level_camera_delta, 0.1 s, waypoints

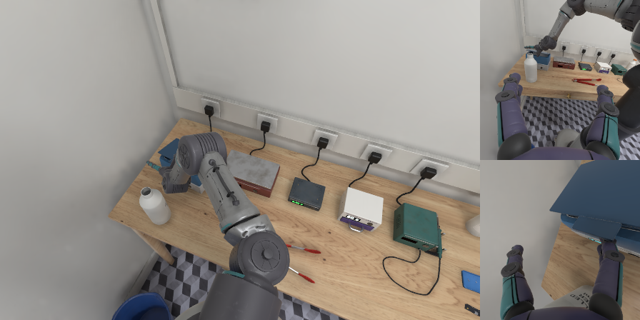R -262 717 486, -46 55 69, 81 58 8, 83, tips 0 -50 96, 8 49 97, -8 49 97. L -309 567 -38, 42 14 90, 91 -8 -42, 83, tips 0 50 96, 8 -49 97, -8 -49 97. Camera 877, 0 81 58, 100 0 0

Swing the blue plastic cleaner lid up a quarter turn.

R510446524503494471500t500500500i500500500m500500500 L500500500
